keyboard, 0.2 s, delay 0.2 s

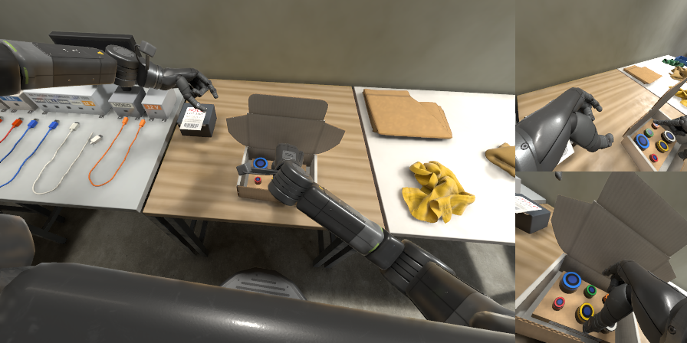R 63 549 375, -5 96 26, 20 -25 95, 69, tips 15 -12 123, 15 101 125, 6 44 74, -10 40 66, -21 39 60. L -144 428 523, 64 71 -29, -42 0 -91, 32, tips 15 -14 124, 14 -79 126, 6 -43 74, -10 -40 66, -21 -39 60. Base. Head 8 57. Camera 1448, 0 84 54, 100 0 0

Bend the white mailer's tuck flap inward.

R> d9 r3 s3 i3 q2 j2 x22 thumb 0 10 1 index 1 -9 0 L> d8 r1 s3 i4 e1 l2 z9 thumb 0 3 0 index 0 -3 0
